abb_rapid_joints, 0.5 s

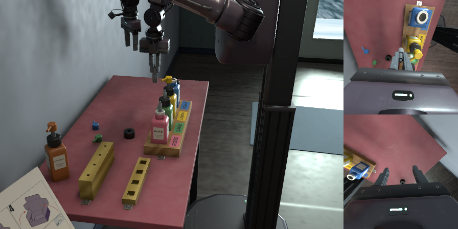R joints 121 50 -126 98 -76 17 -81, 501 -299 247, 0 0 -100, 58 -82 0, 66. L joints 113 5 -107 107 -70 17 96, 370 -42 231, 0 1 -100, -100 9 0, 11. Torso joints 771. Base. Camera 227 1405 762, 5 -89 -45, -100 -6 1
T_ROB_R: MoveAbsJ [121.1,49.9,-125.9,97.9,-76.1,17.4,-81.4], vmax, fine, tool0;
T_ROB_R: g_MoveTo 65.8;
T_ROB_L: MoveAbsJ [112.8,5.4,-106.7,107.4,-69.8,17.2,96.3], vmax, fine, tool0;
T_ROB_L: g_MoveTo 11.0;
Set_torso [770.8];
Set_base [0.0,0.0,0.0];

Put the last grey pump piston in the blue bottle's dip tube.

T_ROB_R: MoveAbsJ [121.1,49.6,-125.8,97.8,-76.2,17.6,-81.3], vmax, fine, tool0;
T_ROB_L: MoveAbsJ [112.2,-12.3,-100.9,98.7,-71.1,18.8,106.6], vmax, fine, tool0;
T_ROB_L: g_MoveTo 6.3;
